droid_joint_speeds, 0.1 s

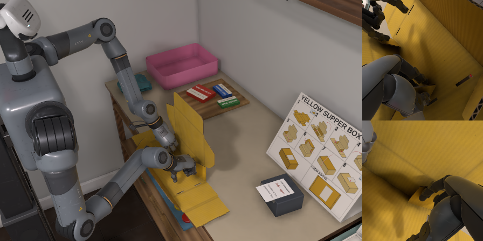R joints -10 14 -33 107 -15 -53 40, 483 -112 51, 11 8 -99, 99 2 11, 48, tips 17 2 124, 27 90 125, 6 44 75, -13 40 67. L joints 90 37 -140 98 -1 -16 72, 501 85 35, 31 33 -89, -18 94 29, 8, tips 19 -44 120, 27 -82 129, 6 -56 126, -13 -50 120. Torso joints 767. Base. Camera 38 -1065 1123, 34 72 -61, 88 -46 -6

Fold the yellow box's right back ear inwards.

[0.00, 0.00, 0.00, 0.00, 0.00, 0.00, 0.00, 0.49, 0.000, 0.000, 0.000, 0.000, 0.000, 0.000, 0.000, 0.000, 0.000, 0.000, 0.000, 0.000, 0.00, 0.00, 0.00, 0.00, 0.00, 0.00, 0.00, 1.00, 0.000, 0.000, 0.000, 0.000, 0.000, 0.000, 0.000, 0.000, 0.000, 0.000, 0.000, 0.000, 0.000, 0.000, 0.000, 0.00]
